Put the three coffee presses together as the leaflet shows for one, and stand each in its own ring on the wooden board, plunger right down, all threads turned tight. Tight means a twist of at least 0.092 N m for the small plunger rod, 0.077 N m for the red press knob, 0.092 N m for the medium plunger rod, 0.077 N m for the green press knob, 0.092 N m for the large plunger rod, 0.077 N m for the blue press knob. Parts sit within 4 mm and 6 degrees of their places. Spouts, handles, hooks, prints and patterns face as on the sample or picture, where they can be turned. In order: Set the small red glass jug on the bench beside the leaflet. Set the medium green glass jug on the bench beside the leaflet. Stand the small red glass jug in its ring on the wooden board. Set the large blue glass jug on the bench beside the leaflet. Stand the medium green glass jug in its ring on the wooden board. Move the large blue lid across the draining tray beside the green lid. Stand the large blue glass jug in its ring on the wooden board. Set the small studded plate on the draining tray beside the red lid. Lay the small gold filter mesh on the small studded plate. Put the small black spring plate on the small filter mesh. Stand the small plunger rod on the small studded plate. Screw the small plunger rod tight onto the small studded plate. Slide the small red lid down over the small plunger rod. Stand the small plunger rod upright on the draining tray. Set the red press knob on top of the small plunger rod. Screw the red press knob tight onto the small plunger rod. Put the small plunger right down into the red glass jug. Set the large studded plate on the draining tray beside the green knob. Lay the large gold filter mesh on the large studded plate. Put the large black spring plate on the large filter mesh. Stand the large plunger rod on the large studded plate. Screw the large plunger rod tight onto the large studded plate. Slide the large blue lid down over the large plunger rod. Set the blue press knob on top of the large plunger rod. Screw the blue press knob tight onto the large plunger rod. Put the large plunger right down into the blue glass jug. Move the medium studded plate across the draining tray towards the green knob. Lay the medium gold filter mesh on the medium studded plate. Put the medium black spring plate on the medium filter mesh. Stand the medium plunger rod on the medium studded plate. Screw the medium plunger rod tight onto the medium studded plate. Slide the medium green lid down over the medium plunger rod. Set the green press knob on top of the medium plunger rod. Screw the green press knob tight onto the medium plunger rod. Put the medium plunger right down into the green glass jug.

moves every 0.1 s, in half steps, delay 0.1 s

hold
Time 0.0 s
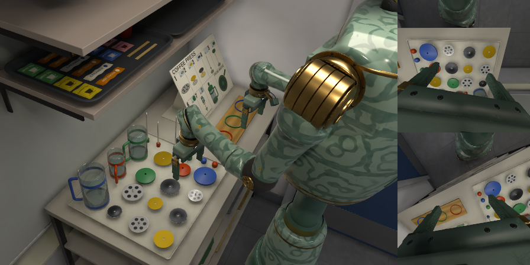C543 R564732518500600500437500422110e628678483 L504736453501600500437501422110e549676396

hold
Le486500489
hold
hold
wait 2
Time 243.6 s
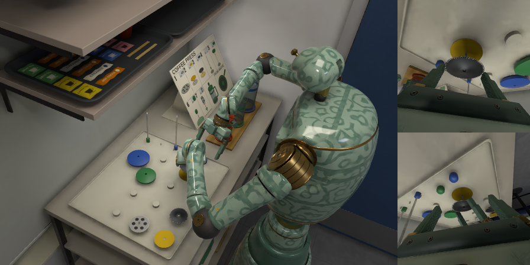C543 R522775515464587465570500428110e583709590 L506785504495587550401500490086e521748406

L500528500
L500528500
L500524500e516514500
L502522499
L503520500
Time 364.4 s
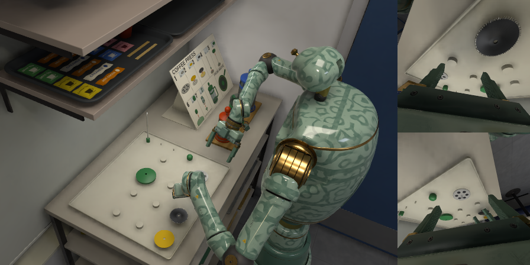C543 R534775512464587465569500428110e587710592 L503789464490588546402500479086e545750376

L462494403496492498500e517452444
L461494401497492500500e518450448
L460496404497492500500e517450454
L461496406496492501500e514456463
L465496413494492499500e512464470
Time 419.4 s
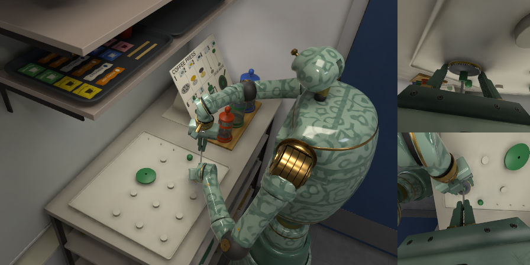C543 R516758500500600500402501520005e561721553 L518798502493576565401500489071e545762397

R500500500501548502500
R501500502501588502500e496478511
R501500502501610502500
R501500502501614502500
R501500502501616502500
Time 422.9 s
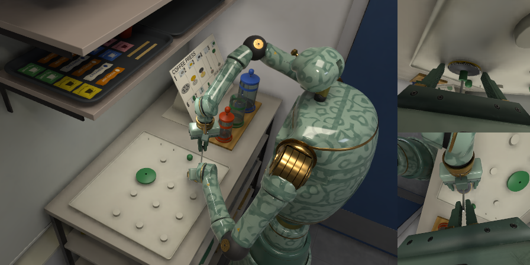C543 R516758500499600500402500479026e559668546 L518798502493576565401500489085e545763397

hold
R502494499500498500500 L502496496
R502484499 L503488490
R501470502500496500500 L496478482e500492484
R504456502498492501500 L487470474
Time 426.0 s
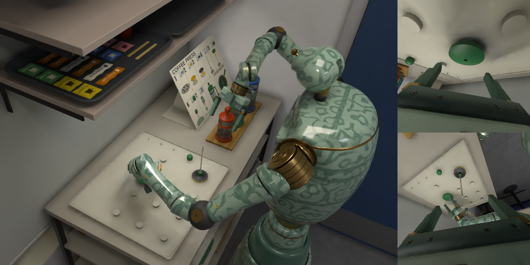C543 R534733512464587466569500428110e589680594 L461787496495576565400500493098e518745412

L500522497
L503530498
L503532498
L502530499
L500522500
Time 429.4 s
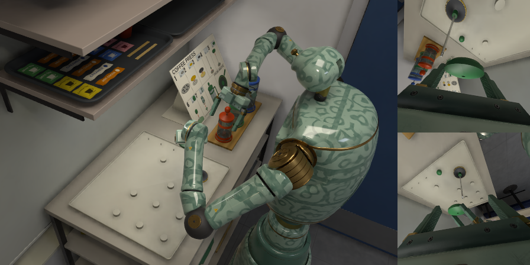C543 R534733512464587466569500428110e589680594 L506746500493575565401500489083e515737399

L551496506
L525498503500500500500
hold
hold
hold
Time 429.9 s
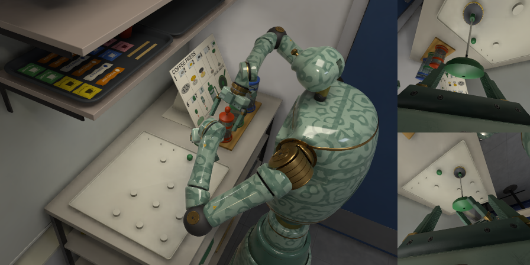C543 R534733512464587466569500428110e589680594 L518745501493575565401500489083e514737401

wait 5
L501502502
L501504502
L500508500e507512502
L502510499
L500514500
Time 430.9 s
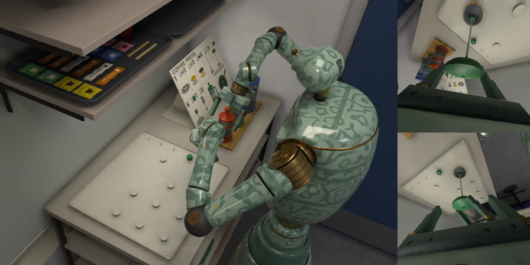C543 R534733512464587466569500428110e589680594 L518746501493575565401500489083e515738401

L500518500
L500522500
L502528499
L502542499
L502558499
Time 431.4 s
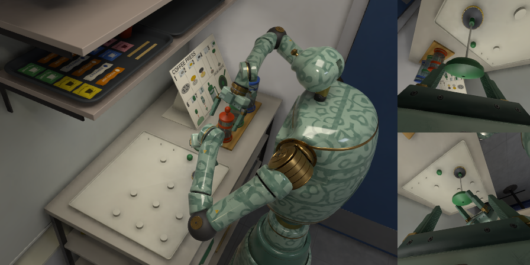C543 R534732512464587466569500428110e589680594 L518753501493575565401500489083e518742400

L500572500
L500582500
L502588499e547538486
L502588499e547536489
L502580499e539528492
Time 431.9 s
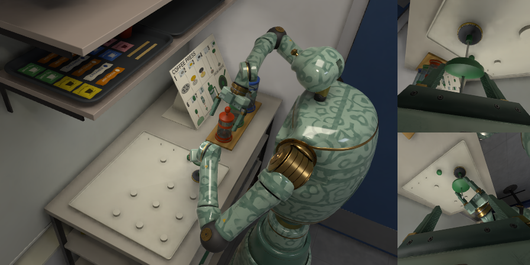C543 R534733512464587466569500428110e589680594 L518774502493575565401500489083e528751396

L502570499e531520494
L502550499e522512495
L500532497e513508497
L499518498
L500510500
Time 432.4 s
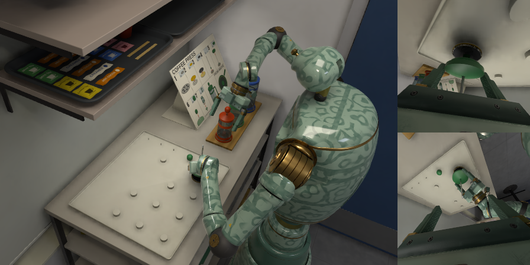C543 R534733512464587466569500428110e589680594 L518788501493575566401500489083e535755395

hold
hold
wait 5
L501498502498500501522
hold
hold
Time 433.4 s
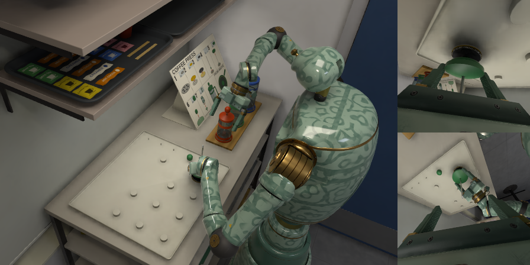C543 R534733512464587466569500428110e589680594 L518789502493575565401500489088e535756395

L502500499
L501496494
L503492488
L504484476
L504474463
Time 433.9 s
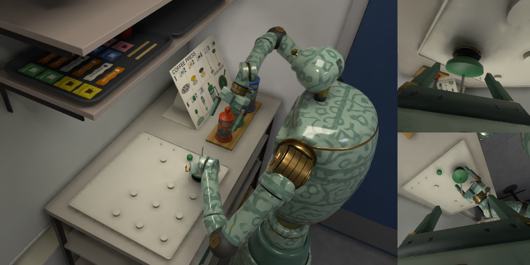C543 R534733512464587466569500428110e589680594 L518788500493576565401500489105e535755394

L502468460502502499500
L496470462500506500500
L478476479500516500500
L457484503500526500500
R500500500 L437494524497536500460
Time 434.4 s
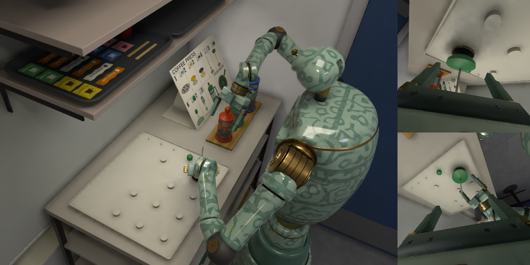C543 R534732512464587466569500428110e589680594 L515781492498575566400500497105e532748385

L424498539497544500460e445484566
L430500550500546500460
L449504558500548500475
L479510567498548501500
L511514578498548501500
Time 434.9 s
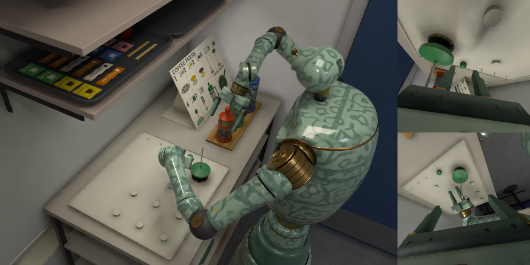C543 R534733512464587466569500428110e589680594 L499781504524576560407500537040e519744403

L530518583498546501500
L536518581498542501500
L532516569498536501500
L523512548500526500500
L514506527501514502500
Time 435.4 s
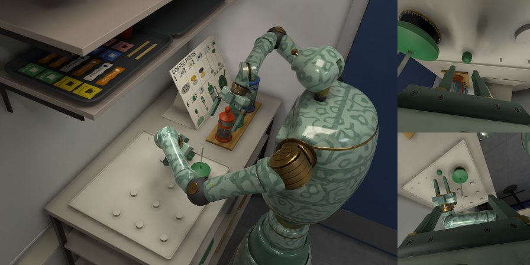C543 R534733513464587466569500428110e589680594 L506785524545576546428500569040e515742432

L506502511
hold
hold
L502500499500500500500
hold
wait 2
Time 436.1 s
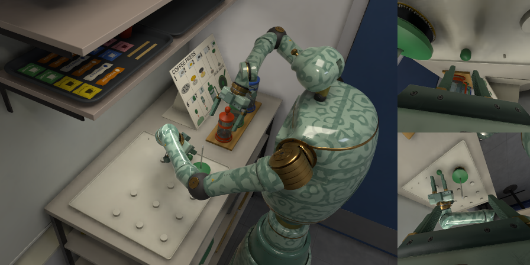C543 R534733512464587466569500428110e589680594 L507786527546577545430500572040e516741438

L500498500
hold
L500502500
L500508497
L502518496
L503528498
L502534499
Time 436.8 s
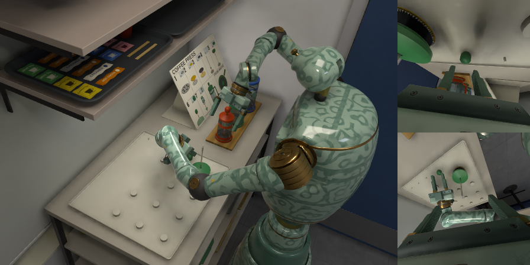C543 R534733512464587466569500428110e589680594 L507789526546576545430500572040e517742438

L502534499
L502528499
L500520500
L500512500
hold
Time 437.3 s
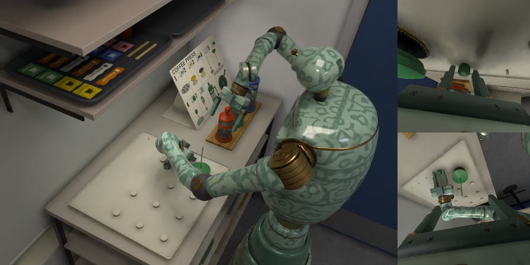C543 R534733512464587466569500428110e589680594 L507796526546576545430500572040e519744440

hold
L502498499500500500481
hold
hold
hold
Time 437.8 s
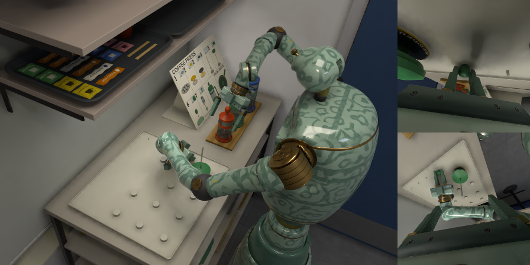C543 R534733512464587466569500428110e589680594 L508796526546576545430500572025e519744440

hold
L500500500500500500493
L500500500500500500504
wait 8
L500492500
L500480497
L500462497500498500500
L499444498500494500500
L495424494500484500500
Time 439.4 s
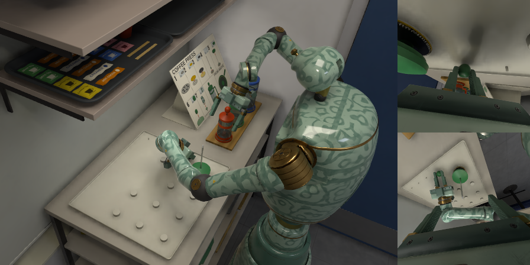C543 R534733512464587466569500428110e589680594 L507793526546577545430500571025e518743438

L493410491500474500500
L490402485502468499500
L488398481502464499500
L486396483502460499500
L488396481500460500500
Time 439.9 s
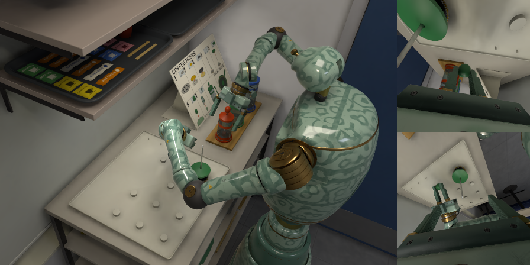C543 R534733512464587466569500428110e589680594 L505770523533577555415499553025e512738426

L494404479499460498500
L502416473500460497500
L522442460502460499500
L541468445502460499500
L556490435502462499500e512502435
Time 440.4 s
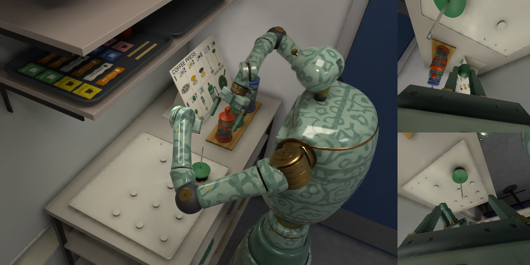C543 R534733513464587466569500428110e589680594 L505747516511577563402499518025e507729413

L560500437499466498500e515506442
L548504452499474498500
L531504468499482498500
L516504485
L505502496500498500500
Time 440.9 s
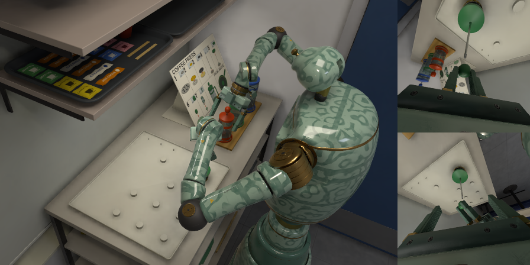C543 R534733512464587466569500428110e589680594 L517746502494576564400500490025e510729400

hold
hold
L502498499
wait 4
L500500500
L498502501
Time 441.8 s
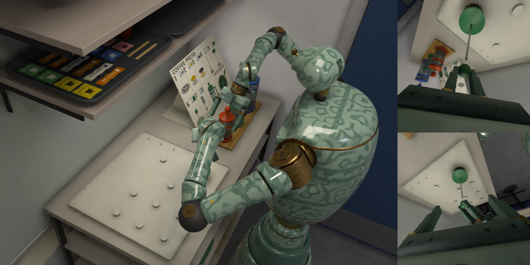C543 R534733512464587466569500428110e589680594 L518746502493576564401500489025e510729399

L498506501
L500510500
L500514500
L500516500
L500514500
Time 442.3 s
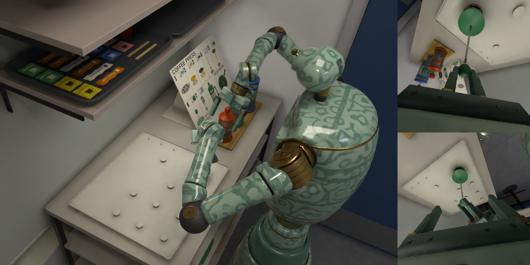C543 R534733512464587466569500428110e589680594 L517749502493577564401500489025e511730399

L502512499
L502510499
L500506500
L500502500
hold
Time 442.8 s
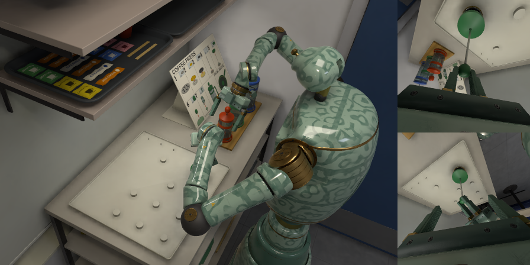C543 R534733512464587466569500428110e589680594 L517752502493576564401500489025e512732398

hold
L500500500500500500516
hold
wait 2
R498502497502496499460 L502504499503500500500
R491506492508490497460 L502512496506500501500
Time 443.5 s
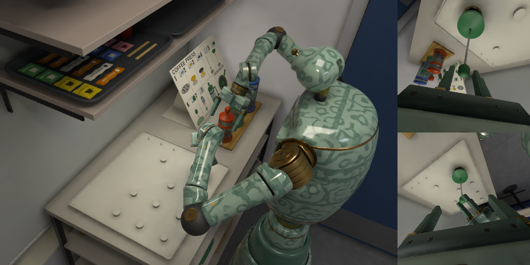C543 R534733512464587466569500428110e589680594 L517752502493577564401500489041e512732398

R482514484515482490460 L502524493512500503500
R470522475524474486468 L500540490520500502500
R460528468532466482500 L501552492525500503500
R456530466535462480500 L500556497528500503500
R455530469535462480500 L501556504531500504500
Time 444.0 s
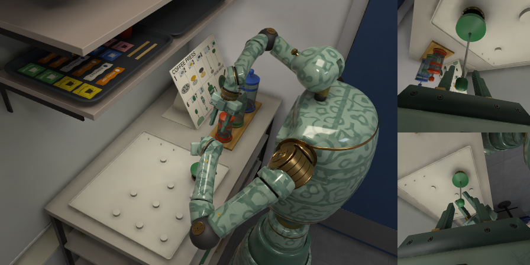C543 R528737508479595475582503443045e576678583 L517760501492567574401500489041e521739389

R457528471534462481500 L500554510529500505500
R463522476528468483500 L501546512524500504500
R474516483520478490500 L502534509517500502500
R485508491512488496500 L499518506510500500460
hold
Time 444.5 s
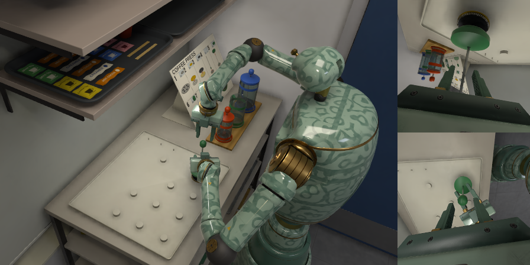C543 R517744501499600498596500471045e560678559 L517773503491549587401500489041e532747383

hold
hold
hold
hold
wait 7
R502502499500492500500
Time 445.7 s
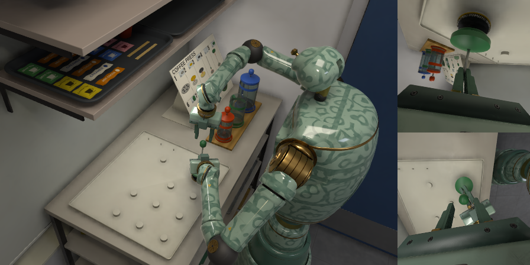C543 R517744500499600500596501473045e559678557 L517773503491547588401500489005e533747383

R500508497500480500500
R499514498500464500500
R499518498500452500500
R500522500499444498500
R502522499500442500500
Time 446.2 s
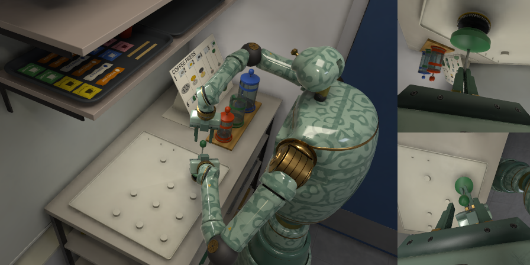C543 R517747500499600500600501496045e559682558 L517773503491547588401500489005e533747383

R502522499500442500500
R502522499500446500500
R500516500500458500500
R500510500500466500490
R500504500500444500500
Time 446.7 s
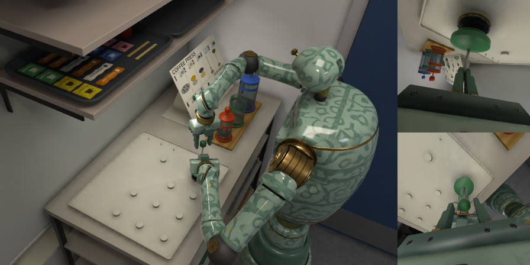C543 R517753500500600500590500543045e558692558 L517773503491547588401500489005e533747383

R500500500500416500500
R500498500500400500500
R500498500500396500500
R502500499500396500500
R502500499500396500500
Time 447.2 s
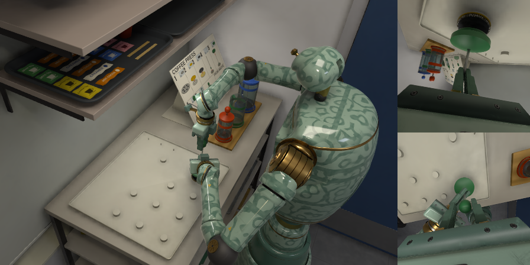C543 R516753500500600500538500593035e558699559 L517773503491547588401500489005e533747383

R500498500500396500500
R500498500501396502500
R500500500501396502500
R502500499502396499500
R500500500502398499500
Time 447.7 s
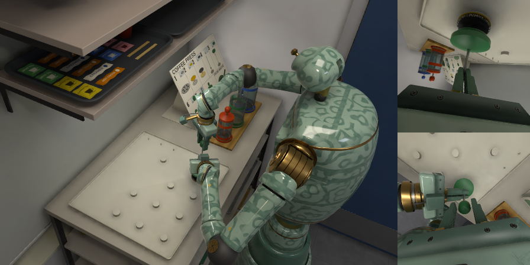C543 R517753500499600500447500585035e559708558 L517773503491547588401500489005e533747383

R500498500500396500500e504538489
R500498500500396500500
R502500499500404500486
R500500500501438502500
hold
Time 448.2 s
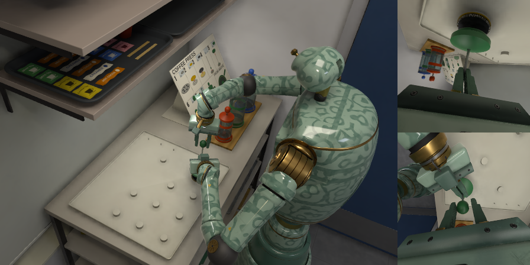C543 R517753500500600499400500508026e560716555 L517773503491547588401501489005e533747383

R498500501
R498500501500500500493
R498500501500500500504
hold
R500500500501502502500
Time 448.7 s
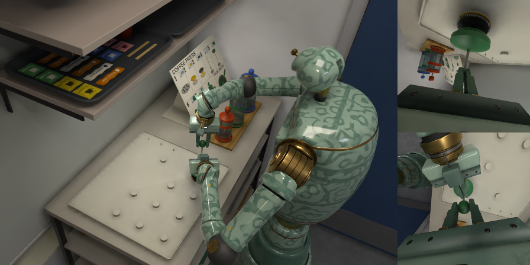C543 R517753500500600500400500497026e560717554 L517773503491547588401501489004e533747383

hold
hold
hold
R498500501500546500500
R498500501500592500500e496476508
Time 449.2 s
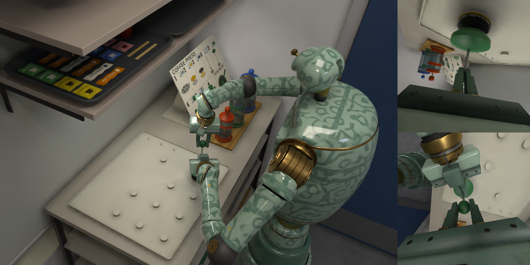C543 R517753500500600500400500500026e560717554 L517773503491547588401501489004e533747383

R500500500500614500500
R501500502500614500500
R501500502498612501500 L503500500
R502500499498612501500
R502502499500612500500
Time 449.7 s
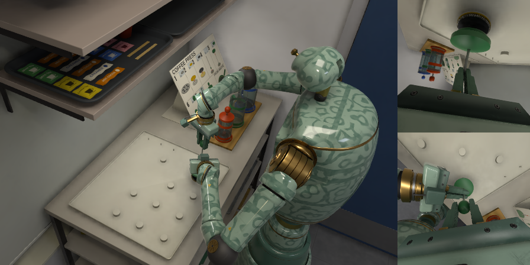C543 R517753500500600500447500584026e559709557 L517773503491547588401500489005e533747383

R502502499500610500500
R502502499500610500500
R502502499498612501500
R503502498498612501500e498472501
R503502498498612501500
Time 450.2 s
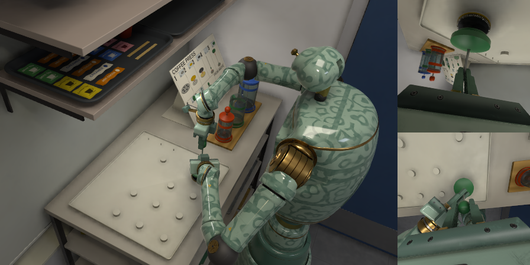C543 R516753501500600500544500590026e558698559 L517773503491547588401500489005e533747383

R502502496500612500500
R502502496500612500500
R502502496498610501500
R503504498498612501500
R502504496498612501500
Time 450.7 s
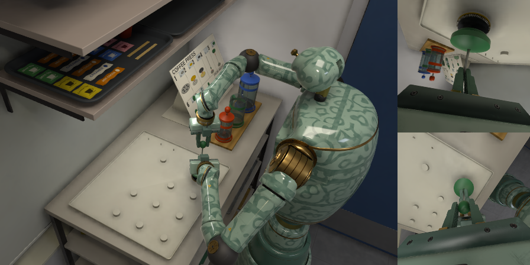C543 R517753501500600500599500510026e558689558 L517773503491547588401500489005e533747383

R502504496501612502500
R500504497501612502500 L502500503
R500504497500612503500
R499504498500610503500
R499504498501612502500
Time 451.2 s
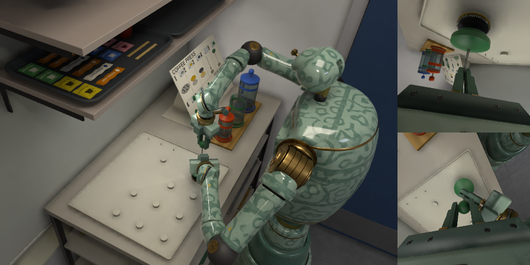C543 R517753500500600500561500421026e559679555 L517773503491548587401501489005e533747383

R499504498501612502500
R499506498501612502500
R500506500501610502500
R498506501501612502500
R498506501501612502500e501488489
